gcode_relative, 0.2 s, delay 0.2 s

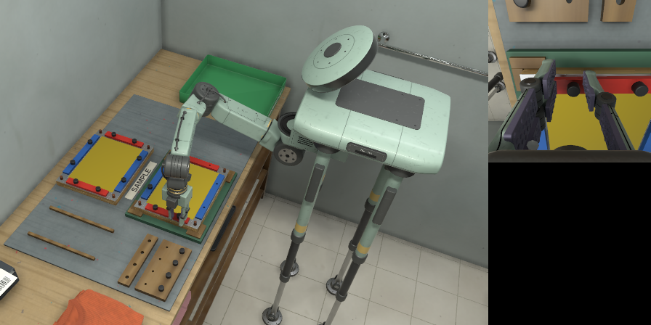R 495 397 101, 0 -1 -100, 100 -1 0, 31. Base. Camera 57 1330 1457, 17 -67 -72, -94 -34 10

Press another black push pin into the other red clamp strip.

G91 G1 X-19.7 Y28.2 Z-13.8
